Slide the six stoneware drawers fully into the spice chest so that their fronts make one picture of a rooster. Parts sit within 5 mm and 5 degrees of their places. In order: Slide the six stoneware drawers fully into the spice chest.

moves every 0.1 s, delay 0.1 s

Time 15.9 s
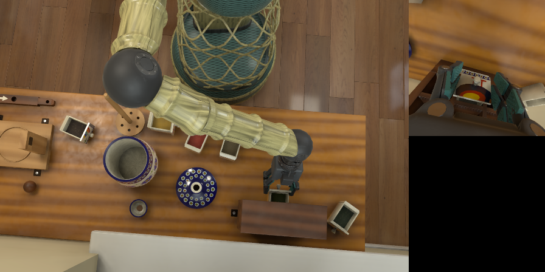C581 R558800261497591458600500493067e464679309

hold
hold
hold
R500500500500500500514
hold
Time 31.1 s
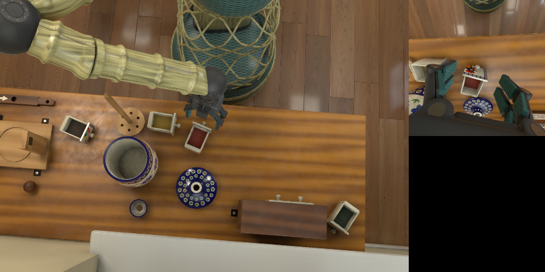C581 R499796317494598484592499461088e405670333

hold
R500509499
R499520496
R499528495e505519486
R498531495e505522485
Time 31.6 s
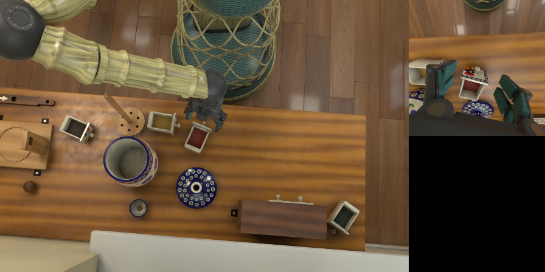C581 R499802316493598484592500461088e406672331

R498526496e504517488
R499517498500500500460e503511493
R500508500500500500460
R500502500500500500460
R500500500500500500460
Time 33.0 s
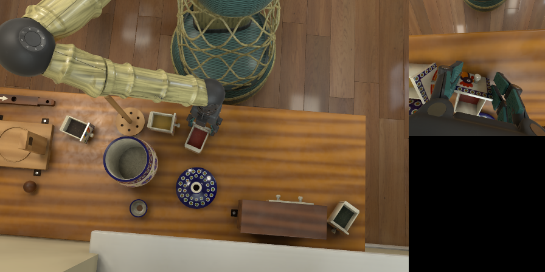C581 R498812315493599484592500461067e408680325

R512468495500497500500e503481508
R524463491500496500500e512479504
R538467485500495500500e528480495
R550473479499494500500e540485487
R555478477499493500500e545489484
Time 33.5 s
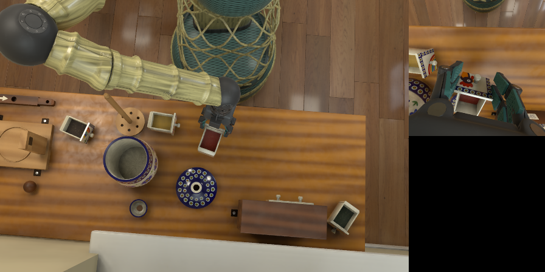C581 R511795309495599484595500468067e414670327

R556482477499493500500e546494483
R556485477499494499500e545499483
R557487477499494499500e545502484
R558489476499494499500e546504485
R557491477499494500500e546506486
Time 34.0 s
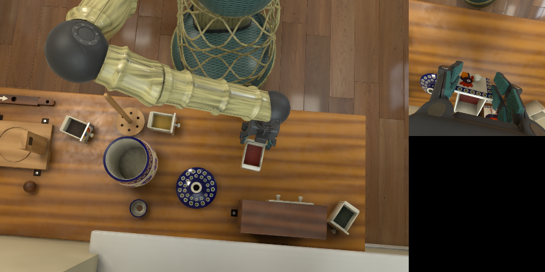C581 R542786297496599484598500479067e439668318

R556492476499494500500e546508487
R555493476499494499500e545509489
R550493474499495499500e540510491
R540494473499496499500e532512492
R524496475499497499500e519510495
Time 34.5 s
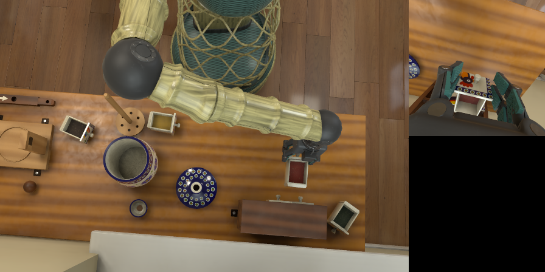C581 R572783284498599484599500490067e465673312

R510498480e508507497
R501499488
hold
R499499500499499500500
R500499500
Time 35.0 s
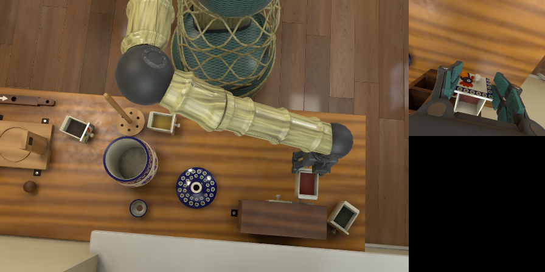C581 R576782277499599483600499492067e470676310

hold
hold
hold
R499499494499501500500
R498499486
R498499483
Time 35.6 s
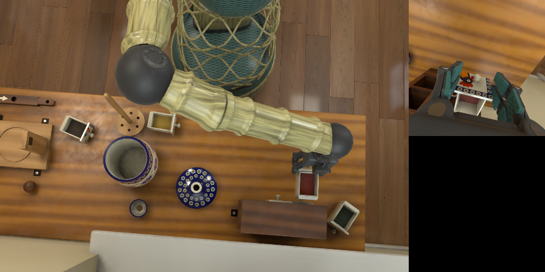C581 R576782275499598483600499492067e470676310

R498500482499500500500e499507497
R498500478e499509496
R497499473e501509496
R498499473
R499499478
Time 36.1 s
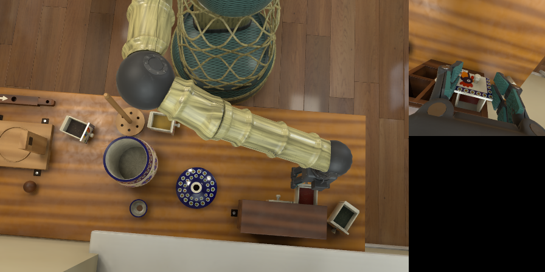C581 R575782264499598483600500492067e470680308

R499499488
hold
hold
hold
R500500501500500500514
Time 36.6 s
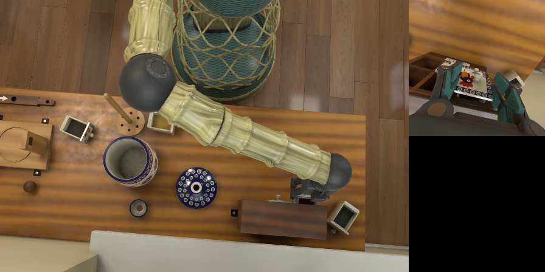C581 R575782257499598482600499492067e471682308

hold
hold
hold
R501500501
R501500508
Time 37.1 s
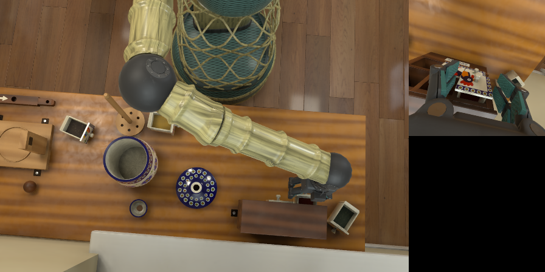C581 R575782258499598482600499492082e470682308

R501500515e498496501
R501499513e498497501
R501500506500500500461e499499501
R501501503
hold
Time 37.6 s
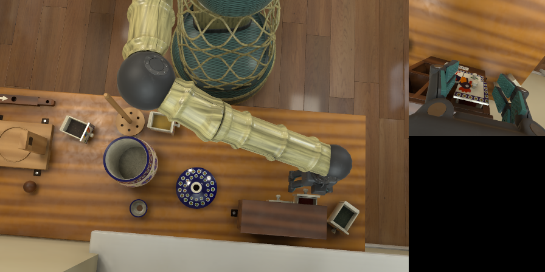C581 R575782262499598482600499492081e470680308

R500499497
R499499492
R499500488
R499500486
R499500488e500506497
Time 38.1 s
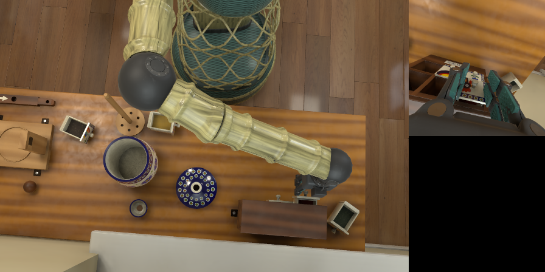C581 R575782260499598482600499492042e470681308

R499500492
hold
hold
R500498508499503500500
R500496520499506500540
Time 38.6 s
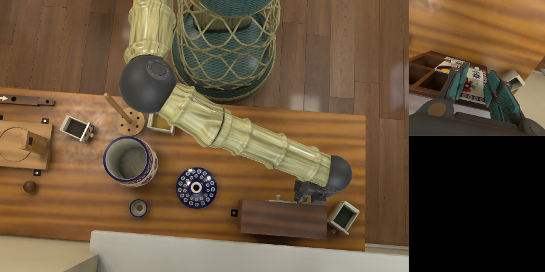C581 R575782256499598482600499492042e470682308

R495495535498510500540e497480509
R487496546497516501540e494474512
R473501548497523501520e490471514
R461505546497528502500e487471515
R452508541497529503500e485474515
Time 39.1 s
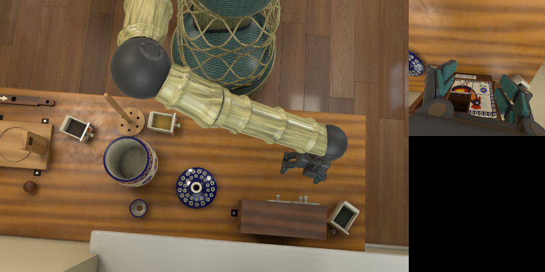C581 R566781278492597478592499462088e466668314

R448509536497529503500e483477514
R444509532498529503500e481480514
R442509528498528504500e479483513
R441508525498528504500e477488511
R440508522499528504500e474490511
